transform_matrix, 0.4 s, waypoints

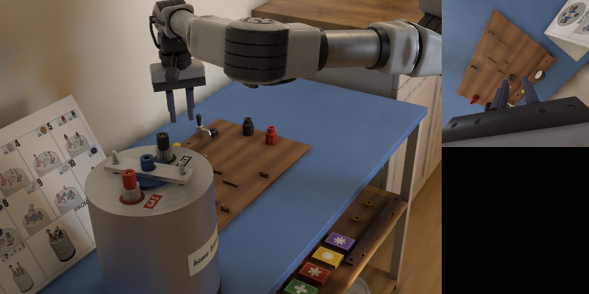R 767 7 196, -1 0 -100, 82 57 -1, 28. Base. Camera 215 1001 776, 36 -78 -51, -92 -39 -5
matrix: -0.572 0.820 -0.009 0.767 0.820 0.572 -0.002 0.007 0.004 -0.008 -1.000 0.196; gripper: 0.028
base: 0.000 0.000 0.000

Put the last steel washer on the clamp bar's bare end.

matrix: -0.607 0.795 -0.012 0.785 0.795 0.606 -0.006 -0.110 0.002 -0.013 -1.000 0.080
